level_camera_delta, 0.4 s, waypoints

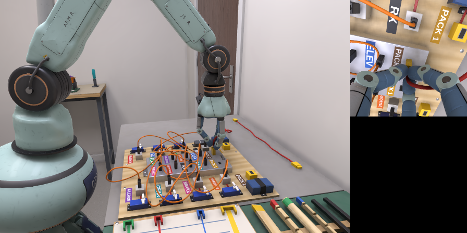R 107 301 648, 1 100 0, 99 -1 -13, 5, tips 0 -9 147, 5 4 146, -13 8 150. Base. Camera 367, -1 31 95, 100 4 0

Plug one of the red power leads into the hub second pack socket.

R500486500500500500495t500502499i502500501m506496497 B500500500
